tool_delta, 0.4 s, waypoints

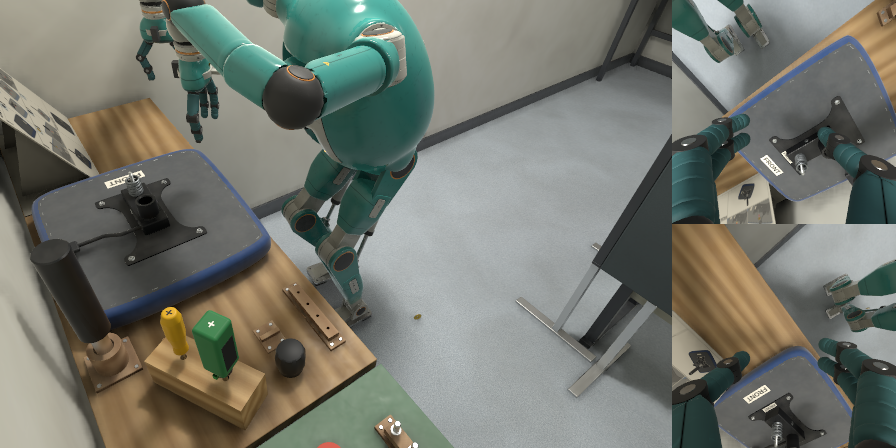R -406 534 1116, 0 100 1, 100 0 5, 75, tips 0 -47 145, 12 46 147, -12 46 146. L -261 515 856, -1 100 1, -4 1 -100, 75, tips 0 47 146, 12 -45 147, -12 -46 147. Base. Camera 1523, 3 68 73, 100 -4 0

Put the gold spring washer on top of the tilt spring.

R501501500500500500501t500499500i500500500m500501500 L501499499500500500500t500500500i500500500m500501501 B401488521
